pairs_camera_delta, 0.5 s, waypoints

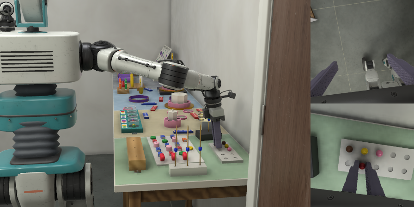R 259 168 1507, 14 96 25, 12 24 -96, 17. L -655 -163 1653, 0 97 24, 99 -3 13, 128. Base. Camera 556, 0 -97 -24

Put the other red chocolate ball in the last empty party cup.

R: position x=-23 y=-70 z=+14 rotation rx=+0.2 ry=-1.4 rz=-0.5 grip=-3 | L: position x=+0 y=+0 z=+0 | base forward=+0 left=+0 turn_left=+0.0
